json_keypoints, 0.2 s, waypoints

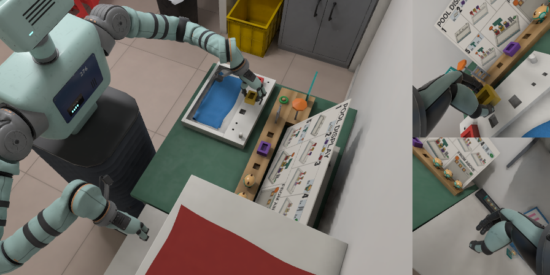R 424 -263 151, 0 0 -100, 100 0 0, 24, tips 12 21 104, 18 58 105, 4 58 105. L 522 329 92, 1 0 -100, -100 0 -1, 31, tips 13 -17 104, 18 -61 106, 4 -61 105. Base. Camera 755 -372 1056, -27 43 -86, 90 44 -6
{"right": {"points": [424.4, -263.0, 271.3, 402.1, -262.9, 151.4, 446.5, -262.9, 151.3], "thumb": [12.4, 20.7, 104.3], "index": [17.7, 57.8, 105.3], "middle": [3.6, 57.7, 105.1]}, "left": {"points": [521.6, 328.7, 212.3, 496.8, 329.0, 92.2, 548.1, 329.0, 92.5], "thumb": [13.2, -17.1, 104.4], "index": [17.5, -60.8, 105.5], "middle": [3.6, -61.3, 105.3]}, "base": [0.0, 0.0, 0.000]}

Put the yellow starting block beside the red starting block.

{"right": {"points": [424.2, -262.9, 271.4, 401.7, -262.9, 151.4, 446.7, -262.8, 151.4], "thumb": [13.0, 19.9, 104.2], "index": [17.5, 57.9, 105.5], "middle": [3.7, 58.0, 105.7]}, "left": {"points": [507.1, 359.0, 201.1, 488.9, 359.6, 81.1, 525.5, 359.6, 81.1], "thumb": [14.1, -30.3, 101.5], "index": [16.9, -51.4, 103.7], "middle": [3.7, -57.3, 104.2]}}
